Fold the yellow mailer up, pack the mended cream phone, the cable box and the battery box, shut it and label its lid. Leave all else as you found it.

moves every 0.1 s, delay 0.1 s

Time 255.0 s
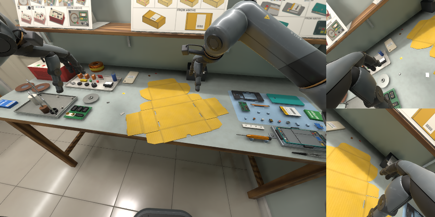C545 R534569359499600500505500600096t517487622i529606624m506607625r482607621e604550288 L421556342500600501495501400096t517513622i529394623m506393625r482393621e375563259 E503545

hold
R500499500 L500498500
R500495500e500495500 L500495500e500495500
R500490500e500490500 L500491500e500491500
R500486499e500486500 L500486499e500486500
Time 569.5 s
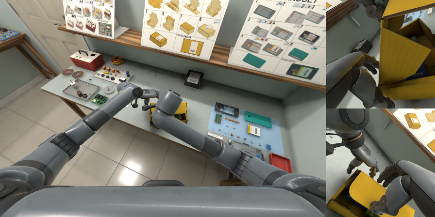C555 R501627343499600509498491600047t517515624i526578625m506578625r485578621e571615267 L485655370515599508411517457077t517500624i528406625m506406625r483406621e414603280 E500554

R500516497511500500500 L500500499
R501520497514500500500
R501521498514500500500i500499500 L500500500
R500521502513499500500
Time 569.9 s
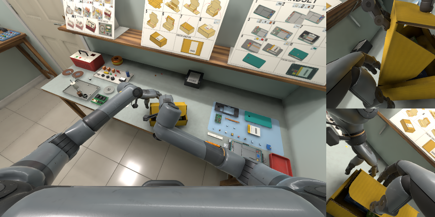C555 R501633342500597525498475597048t517514624i526578625m506578624r485578621e576617262 L485655369515599508411517457077t517500624i528406625m506406625r483406621e414603280 E500554

R500520506510499500500
R500516510t500503499
R500513511
R500512505506500500500t500503500i500499500r500498500
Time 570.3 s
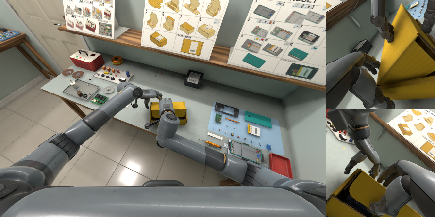C555 R501640345500593536498464593048t517513623i526578625m506578624r485578621e578617258 L485655369515599508411517457077t517500624i528406625m506406625r483406621e414603280 E500554

R501512497513500501500t500507500i500497500m500498500r501494500
R501509495510500501500t501508500i500496500
R500504498504500500500e504499499
Ri500495499m500497499r500499500
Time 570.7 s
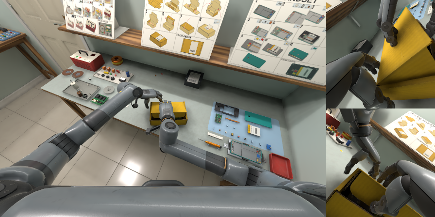C555 R501643345500588547498453588046t517515624i526578625m506578625r485574621e580618255 L485654369515599508411517457077t517500624i528406625m506406625r483406621e414603280 E500554

Ri500496499m500498499 Li500500499
Rt500505500i500497500m500499500
R500501500499500500500t500504500i500498500
R500502498493500500500t500503500
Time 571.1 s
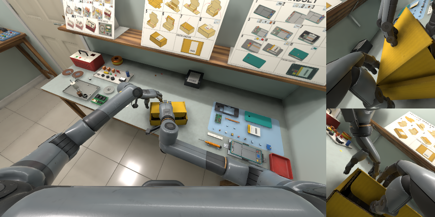C555 R501643345500588547498453588045t517516624i526577625m506577624r485574621e580617256 L485655369515599508411517457077t517500624i528406624m506406625r483406621e414603280 E500554

R500503497486500500500t500502500i500498500
R500503496484500500500t500502500i500498500m500499500
R500503495484500500500i500499500 Li500500501
R500503496483500500500t500505499i500497499m500496499
